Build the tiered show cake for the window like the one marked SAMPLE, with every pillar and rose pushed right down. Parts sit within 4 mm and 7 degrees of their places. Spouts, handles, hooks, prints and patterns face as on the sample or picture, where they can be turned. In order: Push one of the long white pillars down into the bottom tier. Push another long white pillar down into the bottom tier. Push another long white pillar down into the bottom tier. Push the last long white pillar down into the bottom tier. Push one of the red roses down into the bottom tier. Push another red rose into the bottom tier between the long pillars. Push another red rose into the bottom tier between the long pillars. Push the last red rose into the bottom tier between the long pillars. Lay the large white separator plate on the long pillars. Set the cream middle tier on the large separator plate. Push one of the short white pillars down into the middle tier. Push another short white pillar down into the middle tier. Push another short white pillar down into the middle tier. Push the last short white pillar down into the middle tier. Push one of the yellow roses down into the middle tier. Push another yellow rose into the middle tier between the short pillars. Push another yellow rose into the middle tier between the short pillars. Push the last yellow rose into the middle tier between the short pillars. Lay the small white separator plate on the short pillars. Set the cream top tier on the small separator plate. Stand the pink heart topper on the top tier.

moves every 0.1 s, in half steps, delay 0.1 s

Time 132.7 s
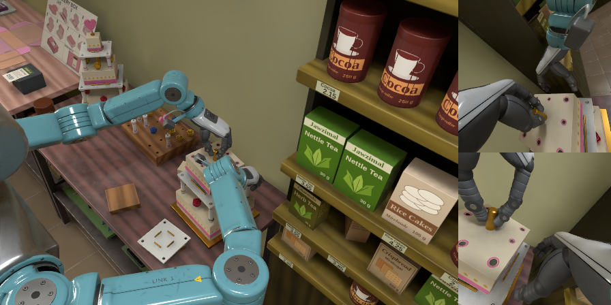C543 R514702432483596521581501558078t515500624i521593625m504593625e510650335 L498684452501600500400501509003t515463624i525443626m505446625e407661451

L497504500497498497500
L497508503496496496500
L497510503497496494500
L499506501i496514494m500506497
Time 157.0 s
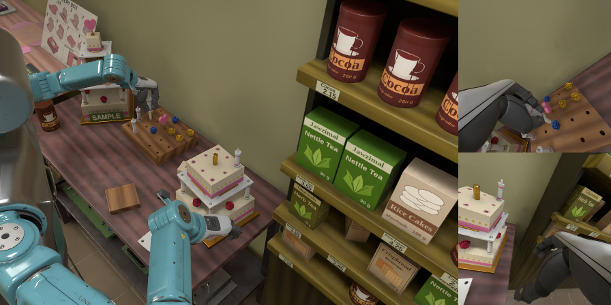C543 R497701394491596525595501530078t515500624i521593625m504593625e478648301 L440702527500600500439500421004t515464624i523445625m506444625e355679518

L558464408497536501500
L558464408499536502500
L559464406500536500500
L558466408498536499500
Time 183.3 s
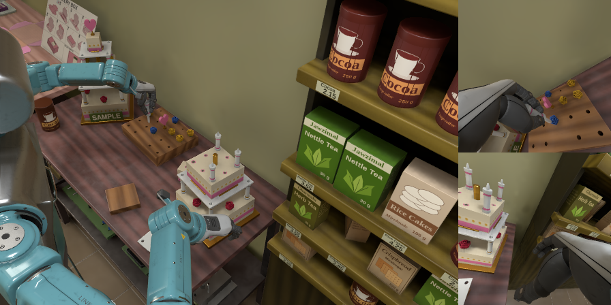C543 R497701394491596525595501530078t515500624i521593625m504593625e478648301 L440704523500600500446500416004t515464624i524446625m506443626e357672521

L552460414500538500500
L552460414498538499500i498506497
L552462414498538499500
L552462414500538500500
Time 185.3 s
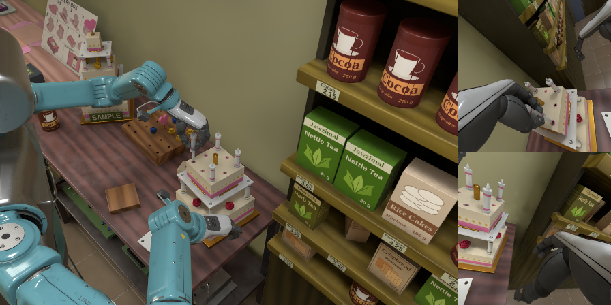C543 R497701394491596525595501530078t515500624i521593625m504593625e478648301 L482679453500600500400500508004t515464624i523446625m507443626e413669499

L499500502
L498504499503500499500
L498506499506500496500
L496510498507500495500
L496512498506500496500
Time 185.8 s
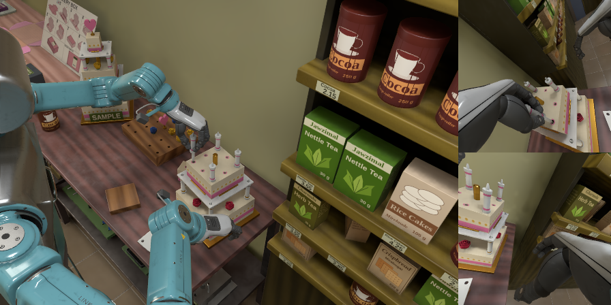C543 R497701394491596525595501530078t515500624i521593625m504593625e478648301 L482680453502600503400502508004t515464624i523446625m507443626e413669499

L498516499504500497500
L500516500
hold
hold
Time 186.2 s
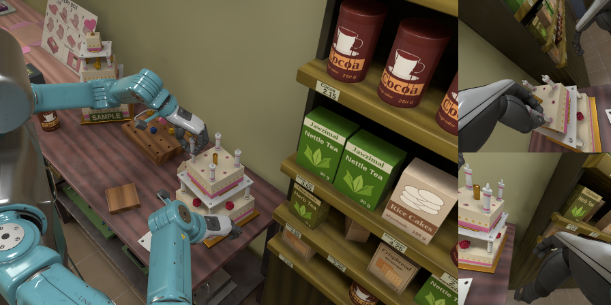C543 R497701394491596525595501530078t515500624i521593625m504593625e478648301 L482682453504600505400503508004t515464624i523446625m507443626e412671499

Lt502484495m498510495
hold
L500504500m499510495
L500514500i499507498
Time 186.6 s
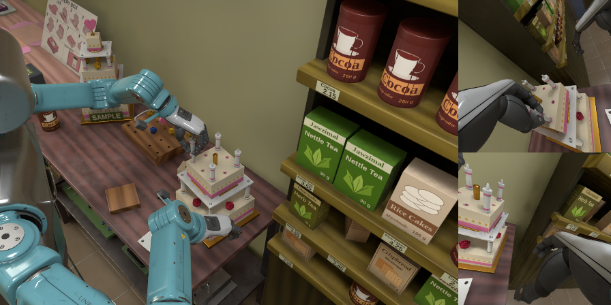C543 R497701394491596525595501530078t515500624i521593625m504593625e478648301 L482683453504600505400503508004t515463624i523445625m505444625e412671499

L500528500
L500536500
L500540500
L499540502
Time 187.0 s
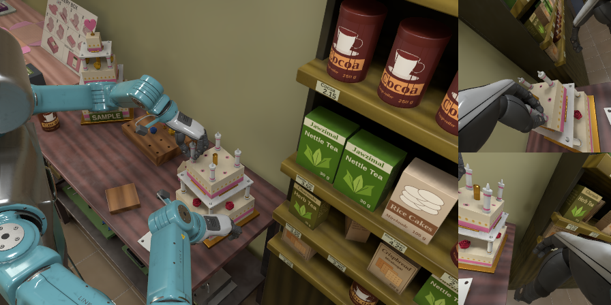C543 R497701394491596525595501530078t515500624i521593625m504593625e478648301 L482688453504600505400504508004t515463624i524446625m507444625e411673499

L499536502
L499526502
L499524502t501484494i498507497m499508497
L499514502
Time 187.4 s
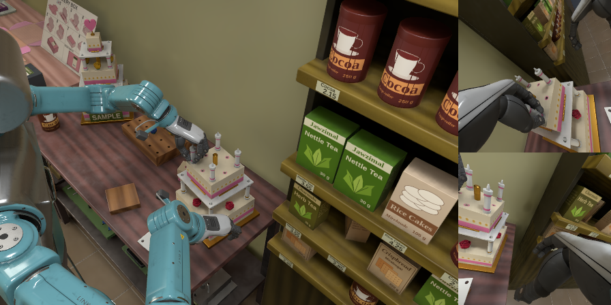C543 R497701394491596525595501530078t515500624i521593625m504593625e478648301 L482690453505600505400505508003t515464624i524447625m506444625e409676499

L499504502
L499502502
hold
hold
Lt501492498i499504499m500505498
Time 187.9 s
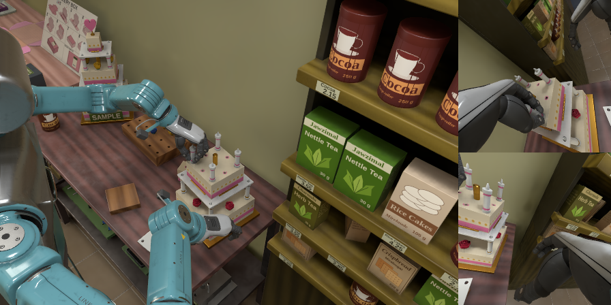C543 R497701394491596525595501530078t515500624i521593625m504593625e478648301 L482690453504600505400504508003t515463624i524446625m506443625e410675499

Lt500501500i500501500m500501500
Li500499500m500499500
Lt500501500i500498500m500498500
Lt500502500i500498500m500497500
Lt500503500i500497500m500497500
Lt500509500i501489500m500490500
Lt500512500i501485499m500484500
Lt500509500i499485500
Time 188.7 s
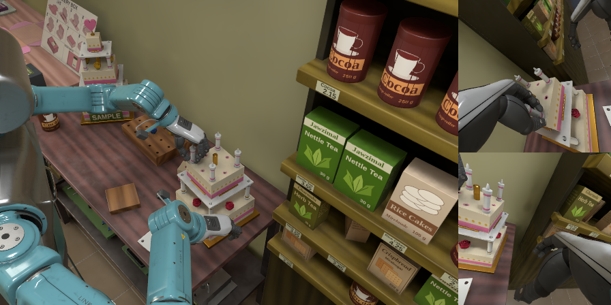C543 R497701394491596525595501530078t515500624i521593625m504593625e478648301 L481690453504600505400503508013t515468624i524441625m506440625e409675499

Li499493500m500494500
hold
Lt500501500m500502500
L502490501
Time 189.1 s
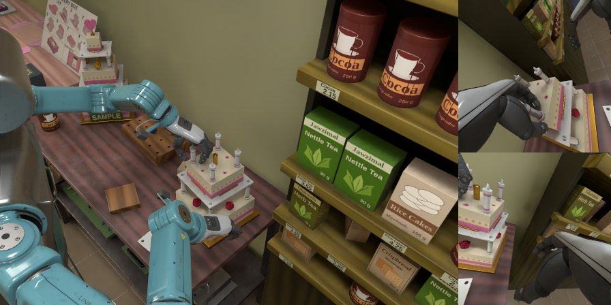C543 R497701394491596525595501530078t515500624i521593625m504593625e478648301 L481690453504600505400503508034t515477624i524428625m506427625e409675499

L502470501e510478503
L500442500e519462503
L498414499
L498422517499498502500
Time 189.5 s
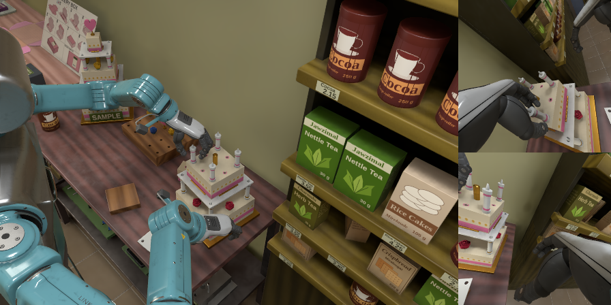C543 R497701394491596525595501530078t515500624i521593625m504593625e478648301 L482682453504600505400503508034t515478624i524428625m506428625e413668499

L495460549499496502500
L492508579499494502500
L489542593497492501500
L488558595497492501500
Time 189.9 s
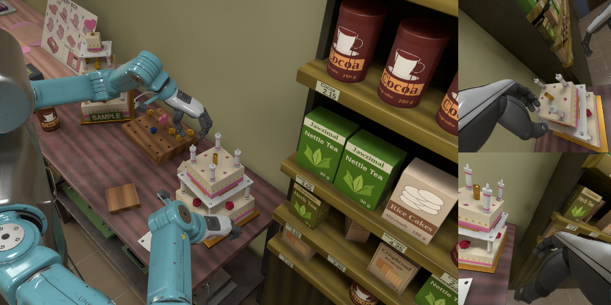C543 R497701394491596525595501530078t515500624i521593625m504593625e478648301 L481675462503600504400502505034t515478624i524428625m506428625e410666503

L488564595499492502500
L490564596500492500500
L490564596498492499500
L490564596497492501500
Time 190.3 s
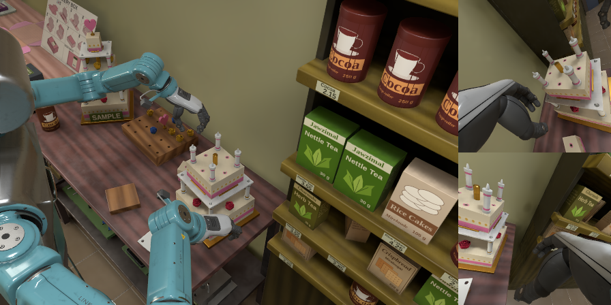C543 R497701394491596525595501530078t515500624i521593625m504593625e478648301 L478688483502600503400502499034t515478624i524428625m506428625e396673511

L488564595499490502500
L488564595499490502500
L488564595499492502500
L491564594498492499500e466504510
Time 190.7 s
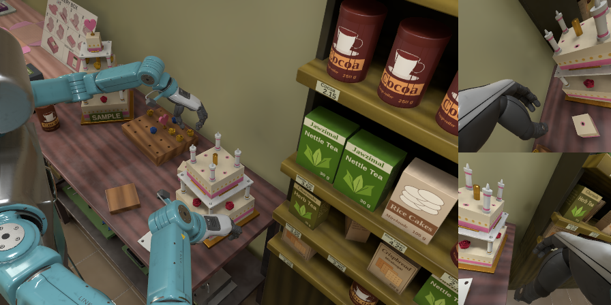C543 R497701394491596525595501530078t515500624i521593625m504593625e478648301 L476701503501600502400501493034t515478624i524428625m506428625e384676515

L491562594498492499500
L490564591500492500500
L489568584499492502500
L492564563
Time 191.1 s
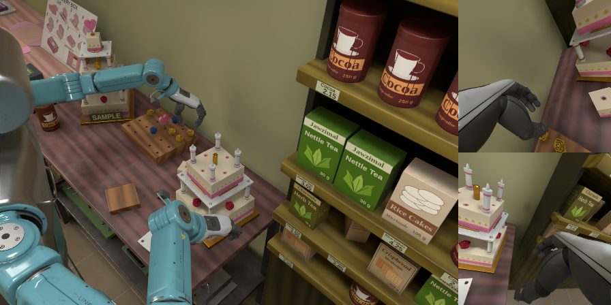C543 R497701394491596525595501530078t515500624i521593625m504593625e478648301 L474715523500600500401500487034t515478624i524428625m506428625e378678516

L495556536500496500500
L498538513
L499516502
hold
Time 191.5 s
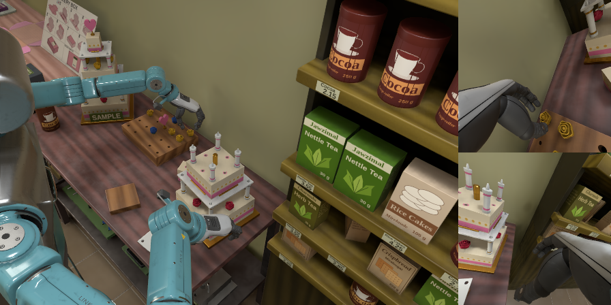C543 R497701394491596525595501530078t515500624i521593625m504593625e478648301 L472727532500600500401500484034t515478624i524428625m506428625e378680514

hold
L500500500
L500506500
L502518501
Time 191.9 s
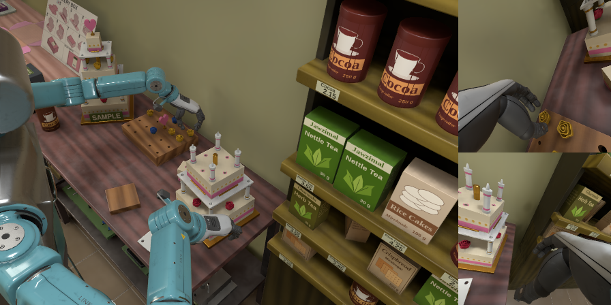C543 R497701394491596525595501530078t515500624i521593625m504593625e478648301 L472727532500600500401500484034t515478624i524428625m506428625e378681514

L502526501
L502528501
L502522501
hold
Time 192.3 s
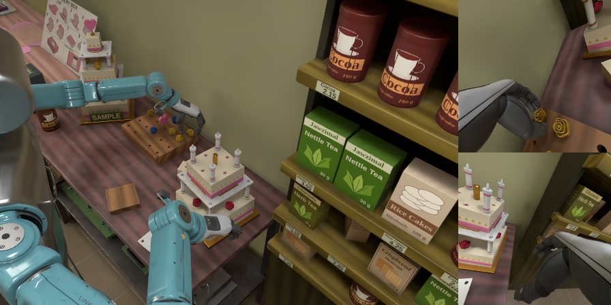C543 R497701394491596525595501530078t515500624i521593625m504593625e478648301 L473733532500600500401500484034t515478624i524428625m506428625e379682513

L500502500
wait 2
Lt500495500i500504500m500504500
hold
Lm500504500
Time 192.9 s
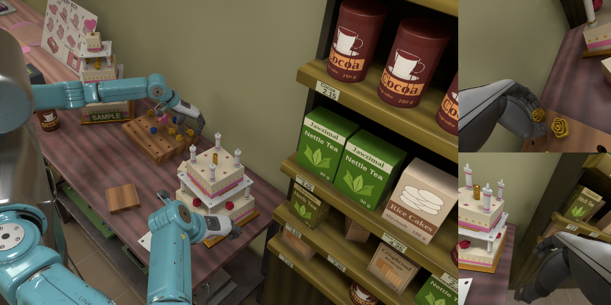C543 R497701394491596525595501530078t515500624i521593625m504593625e478648301 L473733532500600500401500484033t515477624i524429625m506429625e379683513

Lt500496500i500504500m500504500
Lt500496500i500504500m500504500
Lt500496500i500504500m500504500
Lt500496500i500504500m500504500
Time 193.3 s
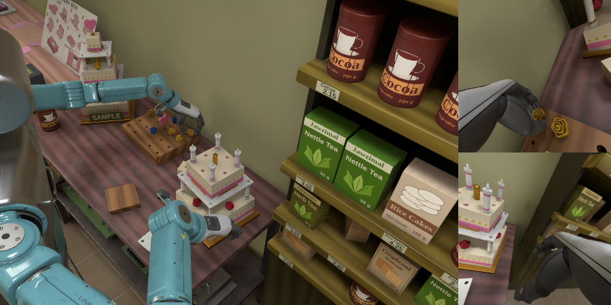C543 R497701394491596525595501530078t515500624i521593625m504593625e478648301 L473733532500600500401500484022t515471624i524434625m506434625e379683513

Lt500500499i500499500m501500500
Lt501492498i499503499m500503499
Lt502483495i499507498m500507497
Lt502477492i498511497m499510496
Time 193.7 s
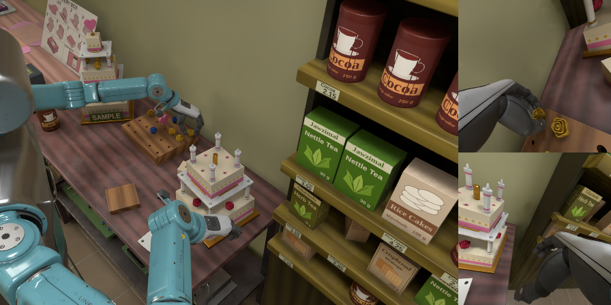C543 R497701394491596525595501530078t515500624i521593625m504593625e478648301 L473733532500600500401500484019t515470624i524435625m506436625e379683513

Lm499510495
Li498512496m500511495
hold
L500492500m500511496
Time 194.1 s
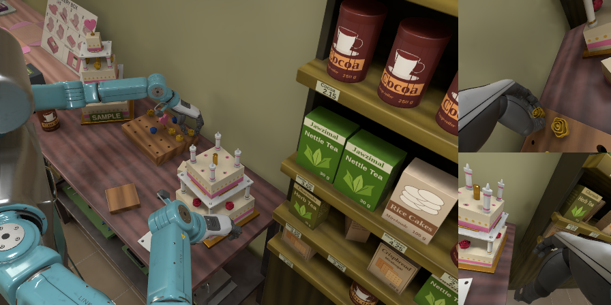C543 R497701394491596525595501530078t515500624i521593625m504593625e478648301 L473733532500600500401500484016t515468624i523436625m506437625e379683513

L500476500
L500454500
L501436498
L503426490500502500500
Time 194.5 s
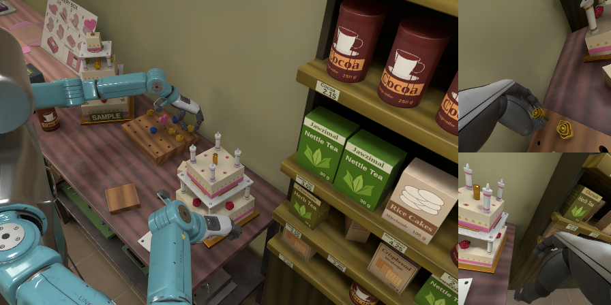C543 R497701394491596525595501530078t515500624i521593625m504593625e478648301 L473726532500600500401500484016t515468624i524436625m506437625e379681514

L503422481
L506422467500502500500
L510424449500504500500
L515432431500506500500
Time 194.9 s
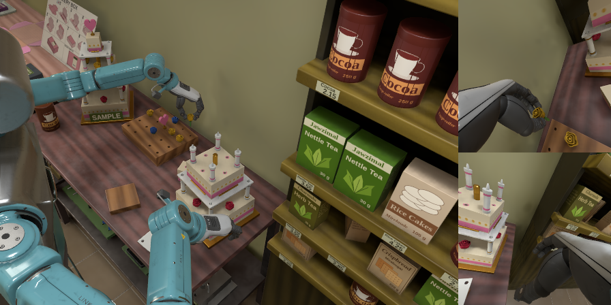C543 R497701394491596525595501530078t515500624i521593625m504593625e478648301 L474710527500600500401500485016t515468624i524436625m506437625e379676516

L517440419500508500500e525482499
L517444412499508502500
L517446410497508501500
L517448408498508499500
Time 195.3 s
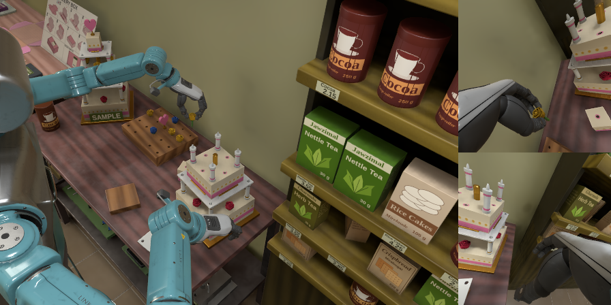C543 R497701394491596525595501530078t515500624i521593625m504593625e478648301 L477697509500600500400500491016t515468624i524436625m506437625e384673516

L517448410500508500500
L517446410500508500500
L518446411500508500500
L519446409499508502500
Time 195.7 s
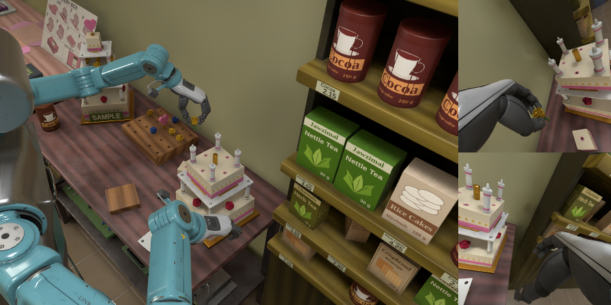C543 R497701394491596525595501530078t515500624i521593625m504593625e478648301 L481684488500600500400500497016t515468624i524436625m506437625e397669512

L517446408499508502500
L517446410500508500500
L517446410498508499500
L517450410498506499500
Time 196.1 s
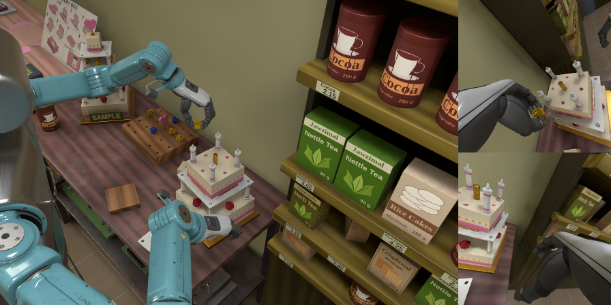C543 R497701394491596525595501530078t515500624i521593625m504593625e478648301 L484674471500600500400500502016t515468624i524436625m506437625e407665506

L517456410500506500500
L517476414500508500500
L515508422500508500500
L512536441e517512475
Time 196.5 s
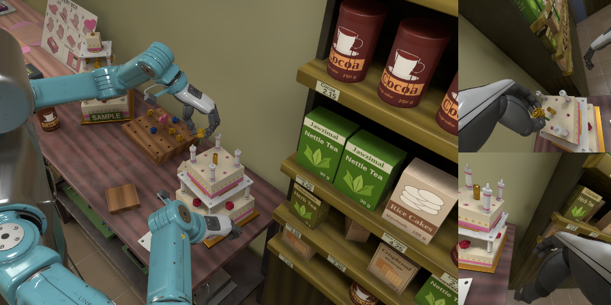C543 R497701394491596525595501530078t515500624i521593625m504593625e478648301 L488668450500600500400500508016t515468624i524436625m506437625e420659494

L506556465500502500500
L504558484498502499500
L501550494
L501534498
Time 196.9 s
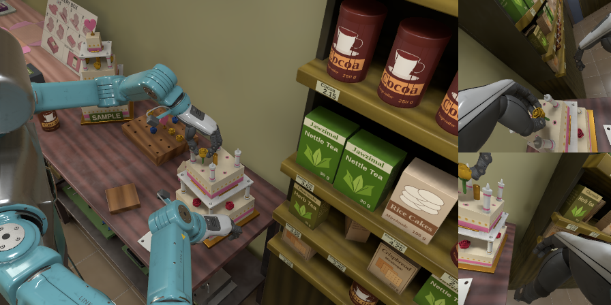C543 R497701394491596525595501530078t515500624i521593625m504593625e478648301 L489679445500600500400500509016t515468624i524436625m506437625e420665493

L500516500
hold
hold
hold
L497506501501500498500
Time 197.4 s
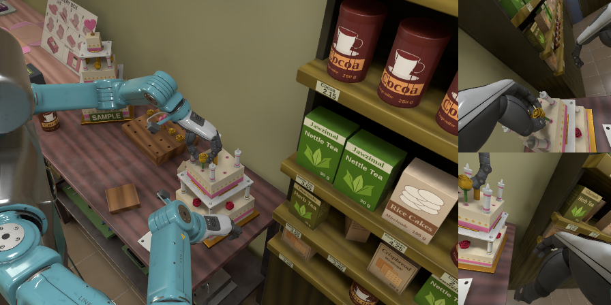C543 R497701394491596525595501530078t515500624i521593625m504593625e478648301 L489681445500600499400500510016t515468624i524436625m506437625e419667493

L496512500500500496500
L497518501
L500518500
L500512500
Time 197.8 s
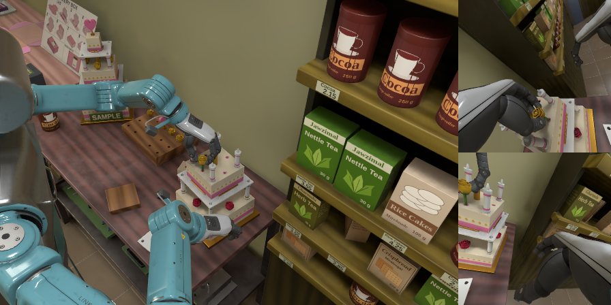C543 R497701394491596525595501530078t515500624i521593625m504593625e478648301 L489684445502600499400502510016t515468624i524436625m506437625e417669494

Lt501480493m500511495
hold
hold
L500516500
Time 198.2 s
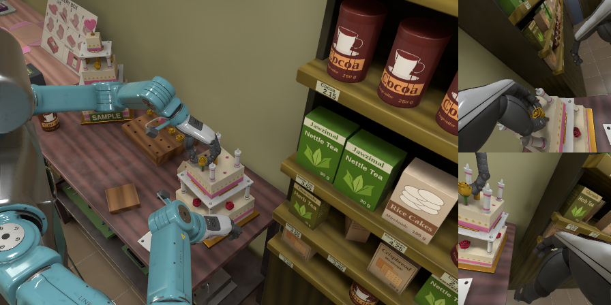C543 R497701394491596525595501530078t515500624i521593625m504593625e478648301 L489684445502600499400502510016t515468624i524436625m506437625e417669494

L500530500
L500536500
L500536500
L500526500
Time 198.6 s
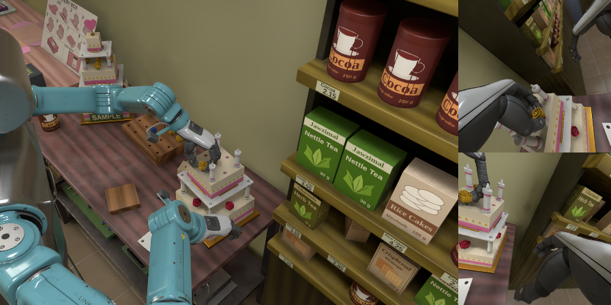C543 R497701394491596525595501530078t515500624i521593625m504593625e478648301 L489690445502600499400502509016t515468624i524436625m506437624e416673494

L499512502
L499508502
L500504500
L500502500
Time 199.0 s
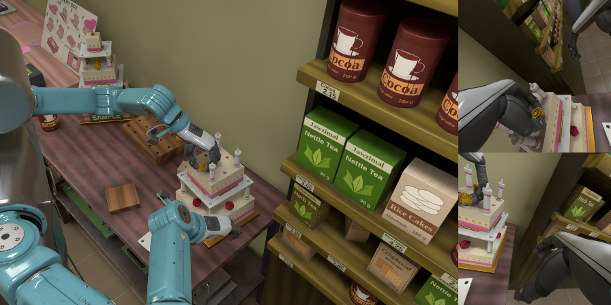C543 R497701394491596525595501530078t515500624i521593625m504593625e478648301 L489690445502600499400502510016t515468624i524436625m506437624e416673494

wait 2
Lt500489497i499506499m500505498
Lt500499500i500501500m500501500
Lt500501500i500499500m500499500
Lt500502500i500498500m500499500
Lt500502500i500498500m500498500
Lt500502500i500497500m500497500
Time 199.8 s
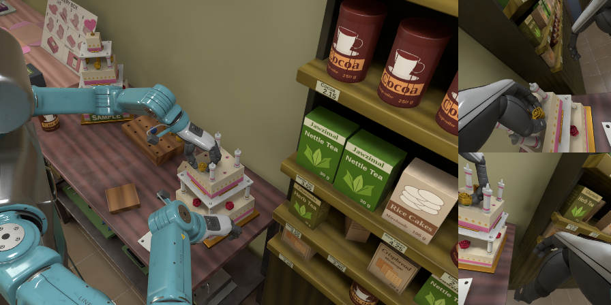C543 R497701394491596525595501530078t515500624i521593625m504593625e478648301 L489690445502600499400502509021t515471624i524434625m506435625e416673494

Lt500506500i500494500m500493500
Lt500506500m500495500
Li500497500
hold
